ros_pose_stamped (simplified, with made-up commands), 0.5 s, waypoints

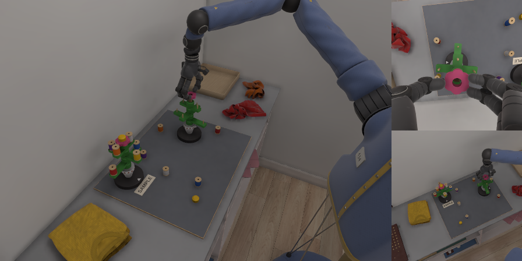R 780 -446 263, 0 1 -100, 41 91 1, 43, tips 0 -34 159, 15 32 161, -15 31 161. Base. Camera 594 651 987, 10 -75 -65, -98 -17 4
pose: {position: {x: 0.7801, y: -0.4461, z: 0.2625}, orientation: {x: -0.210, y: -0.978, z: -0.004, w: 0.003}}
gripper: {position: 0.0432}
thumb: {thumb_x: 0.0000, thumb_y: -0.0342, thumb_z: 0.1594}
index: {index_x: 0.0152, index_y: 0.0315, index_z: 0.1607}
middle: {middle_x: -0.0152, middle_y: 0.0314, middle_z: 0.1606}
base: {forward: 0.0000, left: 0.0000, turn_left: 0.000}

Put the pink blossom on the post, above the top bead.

pose: {position: {x: 0.7793, y: -0.4464, z: 0.2422}, orientation: {x: -0.210, y: -0.978, z: -0.001, w: 0.001}}
gripper: {position: 0.0287}
thumb: {thumb_x: 0.0000, thumb_y: -0.0242, thumb_z: 0.1553}
index: {index_x: 0.0152, index_y: 0.0226, index_z: 0.1577}
middle: {middle_x: -0.0152, middle_y: 0.0225, middle_z: 0.1576}
